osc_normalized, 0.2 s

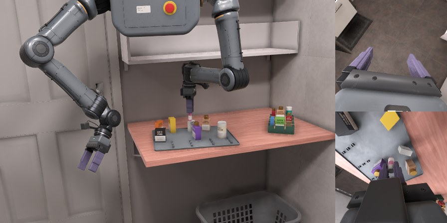R 298 -117 135, 0 1 -100, 98 -21 0, 18. L -204 271 53, -59 33 -74, 70 67 -26, 94. Base. Camera -1241 -125 536, 96 8 -25, 7 -100 -4

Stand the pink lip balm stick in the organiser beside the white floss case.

[0.072, -0.289, 0.009, -0.010, 0.002, -0.012, 0.67, 0.000, 0.000, 0.000, 0.000, 0.000, 0.000, -1.00, 0.000, 0.000, 0.000]
